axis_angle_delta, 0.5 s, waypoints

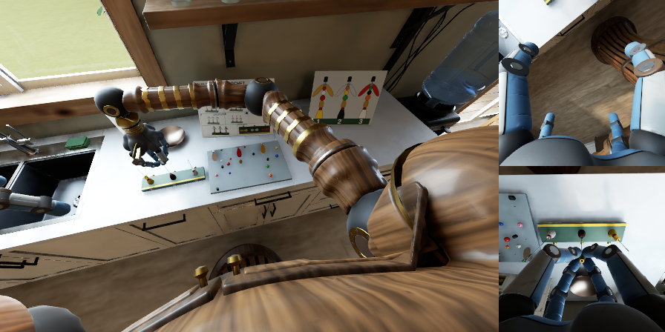R 595 217 174, 0 0 -100, 76 64 0, 10, tips 0 -15 178, 15 0 178, 0 15 178, -14 0 178. L 265 361 484, 0 0 -100, 15 -99 0, 195, tips 0 110 179, 110 0 179, 0 -110 179, -110 0 179. Base. Camera 102 -17 750, 52 -17 -84, -30 -95 0

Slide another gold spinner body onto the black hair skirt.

right position: 0.0 -0.1 -4.3; gripper: 0.0; thumb: 0.0 1.2 -0.7; index: -1.9 0.0 -1.2; middle: 0.0 -1.8 -1.1; ring: 1.9 0.0 -1.2
left position: 0.0 0.0 0.0; ring: 0.0 0.0 0.0
base: 0.0 0.0 0.0
